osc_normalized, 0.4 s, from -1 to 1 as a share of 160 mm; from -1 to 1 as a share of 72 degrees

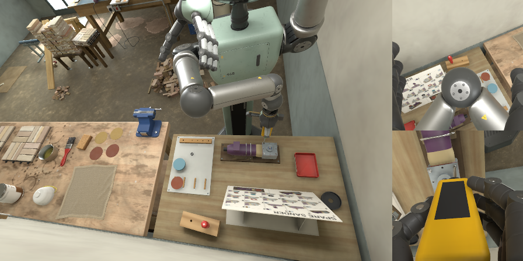R 327 79 226, -2 2 -100, -96 26 2, 35, tips 0 -30 144, 23 20 146, 0 23 147, -23 20 146. L 388 -186 775, 69 -39 -61, -58 -80 -15, 126, tips 0 76 145, 23 -74 147, 0 -74 147, -23 -74 147. Base. Camera 778 -112 1087, -50 -15 -85, 5 98 -21

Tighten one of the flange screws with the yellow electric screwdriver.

[-0.003, 0.001, -0.077, 0.001, 0.001, -0.003, 0.67, 0.000, 0.000, 0.000, 0.000, 0.000, 0.000, 0.000, 0.000, 0.000, 0.000, 0.000, 0.000, 0.000, 0.000, 0.000, 0.000, 0.000, 0.000, -1.00, 0.000, 0.000, 0.000, 0.000, 0.000, 0.000, 0.000, 0.000, 0.000, 0.000, 0.000, 0.000, 0.000, 0.000, 0.000]
